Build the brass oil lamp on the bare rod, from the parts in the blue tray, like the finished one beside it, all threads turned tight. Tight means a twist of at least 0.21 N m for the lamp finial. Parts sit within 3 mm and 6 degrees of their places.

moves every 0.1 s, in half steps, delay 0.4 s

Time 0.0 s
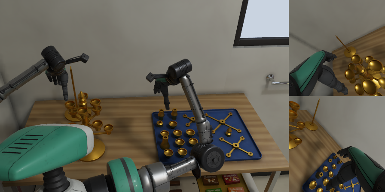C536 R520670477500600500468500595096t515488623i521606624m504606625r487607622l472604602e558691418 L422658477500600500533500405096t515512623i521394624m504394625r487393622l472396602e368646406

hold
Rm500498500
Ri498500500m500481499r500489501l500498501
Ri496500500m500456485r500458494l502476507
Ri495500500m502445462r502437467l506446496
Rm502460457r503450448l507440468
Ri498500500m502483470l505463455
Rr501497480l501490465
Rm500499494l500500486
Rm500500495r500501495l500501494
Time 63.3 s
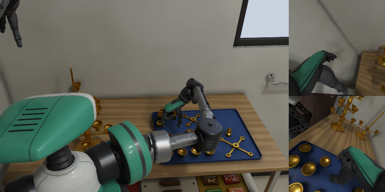C536 R536726500500598480400499498036t515511624i515582626m507543574r490540566l478539559e559678433 L390597464491599508575512435096t515512623i521394624m504394625r487393622l472396602e385610388

R492510475
R497508487
hold
hold
R500500500
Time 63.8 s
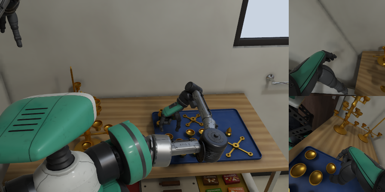C536 R532726491500598480400499498036t515511624i515582626m507543574r490540566l478539559e561682423 L390597464491599508575512435096t515512623i521394624m504394625r487393622l472396602e385609388

R500502500
R499518502
R499534502t500502500i500497500
R499542502t500508500i500492500
R499538502t500512500i500488500
R500522500t500503500i500499500
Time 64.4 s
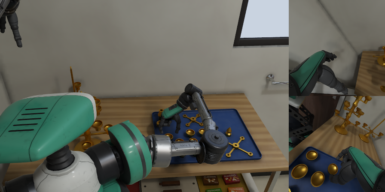C536 R532727490500598480400499498036t515511624i515582626m507543574r490540566l478539559e561683422 L390597464491599508575512435096t515512623i521394624m504394625r487393622l472396602e385610388

R501508498500500500500t500505499i500495499r500500499
Rt501511497i502487497m500500497r500500497l501500498
Rt501520496i502479495
Rm500500497r500500497l501500497
Rt502520496m500500497r500500497
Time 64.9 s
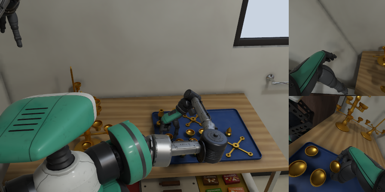C536 R532735490500598480400499498026t515518625i515575626m507543574r490540566l478539559e561683423 L390597464491599508575512435096t515512623i521394624m504394625r487393622l472396602e385610388

Ri503481495m500500497r500500497l500500498
Rm500500497r500500497l500500498
Rm500500497r500500497l500500498
hold
R498496499m500500497r500501498l500501498
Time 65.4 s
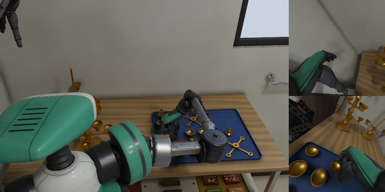C536 R532735490500598479400499498022t515521624i515572625m507543569r490540562l479540556e561683423 L390597464491599508575512435096t515512623i521394624m504394625r487393622l472396602e385610388

R493478502500502500500
R482458504500504500500
R456444509500510500500m500501499r499501499l500501498
R430438515500516500500
R412438518500520500500e496500515
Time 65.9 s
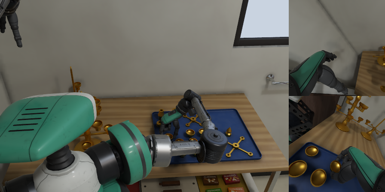C536 R532735490500598479400499499022t515521624i516572625m507543565r490540558l479540553e561683423 L390597464491599508575512435096t515512623i521394624m504394625r487393622l472396602e385610388

R406442519499520502500m500501499r500501499
R404446520499522502500
R404446520500522500500
R404444520500522500500
R402446520502522501500
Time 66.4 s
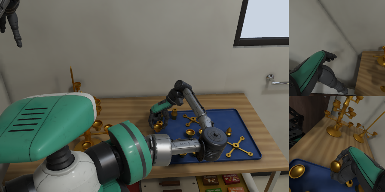C536 R517720494497598479401500511022t515521624i516572625m507544563r490541557l478541551e561682424 L390597464491599508575512435096t515512623i521394624m504394625r487393622l472396602e385609388

R404446520501522502500
R404446518499522502500
R404446518500522500500
R404446520502524501500
R404446520502524501500
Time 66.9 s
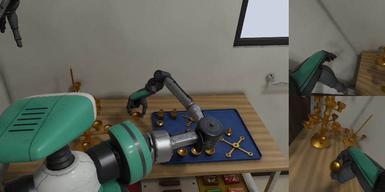C536 R491706499494598480404500530023t515521624i516572625m507545563r490542556l478541551e559677433 L390597464491599508575512435096t515512623i521394624m504394625r487393622l472396602e385609388

R404446520499522502500
R404446518499522502500
R404446520502522501500
R406446521502522501500
R405448523500522500500e438450548
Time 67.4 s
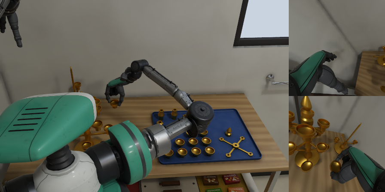C536 R467692505490598482412500548023t515521624i516572625m507545563r490542556l478541551e552669447 L390597464491599508575512435096t515512623i521394624m504394625r487393622l472396602e385609388

R404450527500524500500e430444546
R403452532502524501500e423444542
R404458537502524501500
R406460542502524501500
R407466548502524501500
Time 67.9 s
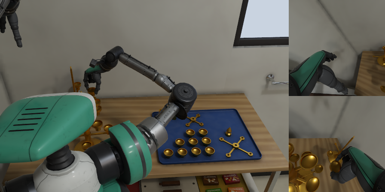C536 R442679511487598483423501564023t515521624i516572625m507545563r490542556l478541551e538659461 L390597464491599508575512435096t515512623i521394624m504394625r487393622l472396602e385610388

R407472556502524501500
R411478563502524501500e391466515
R414482568502524501500
R416490569502526501500t503520495i501481495r500501500
R418506567502524501500
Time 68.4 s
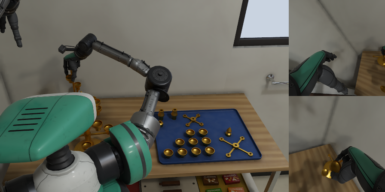C536 R417668522484598487439500579023t515521624i516572625m507545563r490542556l478541551e515646471 L390597464491599508575512435096t515512623i521394624m504394625r487393622l472396602e385609388

R436542556502518501500
R459578539502512501500
R484604523502508501500e495534513
R497610510e517536515
R504610501e523534514
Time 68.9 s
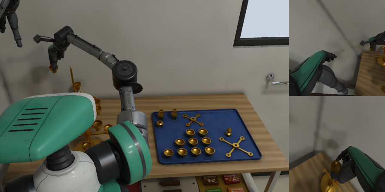C536 R395666539482598491456500590023t516521624i514572625m507545563r490543556l478541551e484641473 L390597464491599508575512435096t515512623i521394624m504394625r487393622l472396602e385610388

R502604499e517536513
R502582501t500519495e513526507
R502560499
R502528501
R501508498
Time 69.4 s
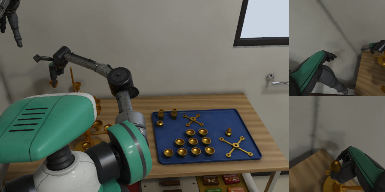C536 R391693543481598492461500592023t517521624i514572625m507545563r490543556l478541551e479650476 L390597464491599508575512435096t515512623i521394624m504394625r487393622l472396602e385610388

hold
hold
hold
hold
R499508502
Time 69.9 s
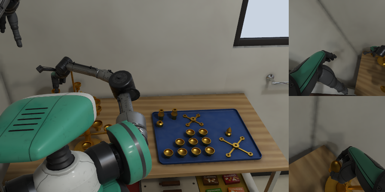C536 R391703543481598492461500592023t516521624i514572625m507545563r490543556l478541551e481655477 L390597464491599508575512435096t515512623i521394624m504394625r487393622l472396602e385610388

R499520504t499519496
R499524502
R500520500
R500516500
R500516500t501515497i502485497
R500512500t501505499i501495499
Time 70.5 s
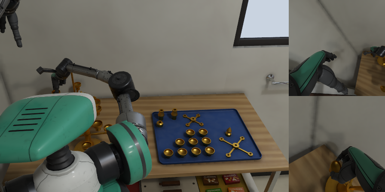C536 R391706544481598492461500592023t515521624i514572625m507545563r490543556l478541551e480656477 L390597464491599508575512435096t515512623i521394624m504394625r487393622l472396602e385610388

Rt500499500i500501500
Rt500499500i500501500
Rt500498500i500501500
Rt500498500i500502500
Rt500494500i500505500m500499502r500499501l500499501
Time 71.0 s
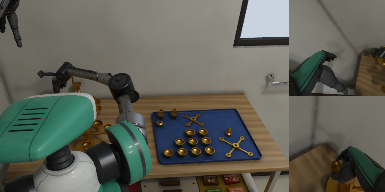C536 R391710544481598493461500592024t514520624i514573625m507545563r490543556l478541551e480658478 L390597464491599508575512435096t515512623i521394624m504394625r487393622l472396602e385610388

Rt500493500i500508500m500499506r500498504
Rt501495500i501506500l500499504
Rm500500506r500499507
Rm500500506l501499506
Rr500500504
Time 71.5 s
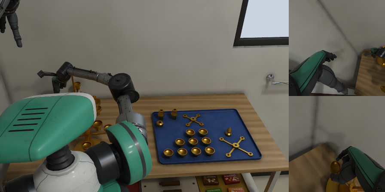C536 R391710544481598493461500592031t514515624i514578625m507544564r490542557l478541551e480658478 L390597464491599508575512435096t515512623i521394624m504394625r487393622l472396602e385610388

Rr500500502l501499504
Rm500500501l500500502
Rr500500501
hold
hold
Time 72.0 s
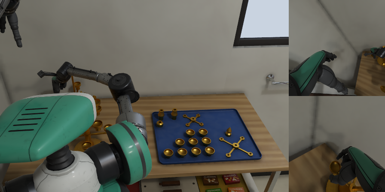C536 R391710544481598493461499592037t515511624i515582625m507544573r490541565l479539558e480658478 L390597464491599508575512435096t515512623i521394624m504394625r487393622l472396602e385610388

R500476500
R500448500
R501416498
R501398498e490460491
R501386498e485454488
R505386495e491456487
R525396482500498500500e521460491
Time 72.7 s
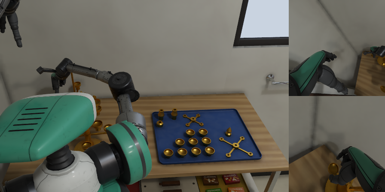C536 R391704544481598492461500592037t515511624i515582625m507544574r490541566l478539560e480656477 L390597464491599508575512435096t515512623i521394624m504394625r487393622l472396602e385610388

R551408470498496499500e553460493
R577432458498494499500e593468493
R592456448500492500500
R598470441500492500500
R600476441498492499500
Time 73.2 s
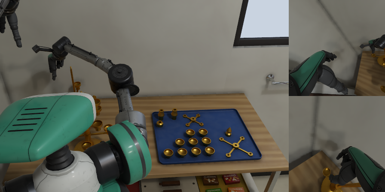C536 R394676541481598492460499592037t515511624i515582625m507544574r490541566l478539560e480646475 L389597464491599508575512435096t515512623i521394624m504394625r487393622l472396602e385609388

R602482444498492499500
R603488446498492499500e605518470
R606498451498492499500
R609506454498492499500
R610516461498492499500
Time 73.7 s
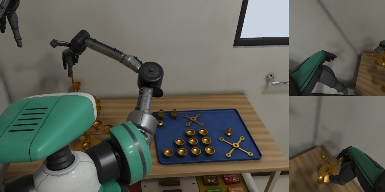C536 R418666528481598491454499589037t515511624i515582625m507544574r490541566l478539560e507642472 L390597464491599508575512435096t515512623i521394624m504394625r487393622l472396602e385609388

R611526465499492498500
R609534471499492498500
R607540477498492499500
R606548482498492499500
R605552484498494499500
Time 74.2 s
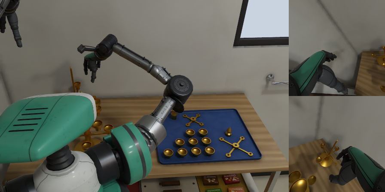C536 R445667516481598490449499586037t515511624i515582625m507544574r490541566l478539560e533651463 L390597464491599508575512435096t515512623i521394624m504394625r487393622l472396602e385610388

R603554486499494498500
R603552486499494498500e538564433
R601552485500492500500e529564435
R601552485500492500500e523560436
R603552486498492499500e519550437
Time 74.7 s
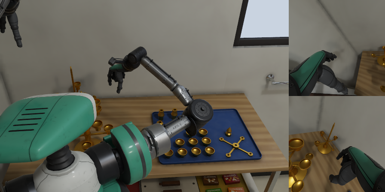C536 R472679510482598489443499582037t515511624i515582625m507544574r490541566l478539560e551668448 L390597464491599508575512435096t515512623i521394624m504394625r487393622l472396602e385610388

R605552486499494498500e511548443
R603550488501494498500
R601550487500494500500
R603552486498494499500
R603552486498494499500
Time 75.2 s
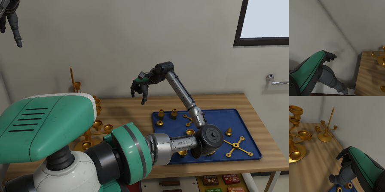C536 R499693506483598487438499578037t515511624i515582625m507544574r490541566l478539560e558683431 L390597464491599508575512435096t515512623i521394624m504394625r487393622l472396602e385610388

R603552488501492498500e497524470
R603552488501492498500
R603552486501494498500
R601550485501494498500
R599552487500494500500
